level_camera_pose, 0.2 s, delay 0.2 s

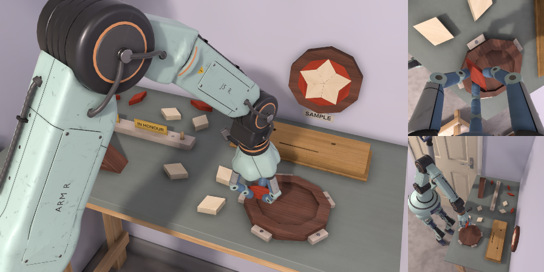R 125 666 706, 16 97 18, 97 -19 12, 26, tips 0 -20 146, 20 11 146, -18 10 146. Base. Camera 1621, 1 59 80, 100 -1 0
R531666426516597518597481512026t500500500i500500500m500500500 B500500500

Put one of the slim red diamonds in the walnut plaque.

R542670419500600501599500515012t500504498i493495497m505501499
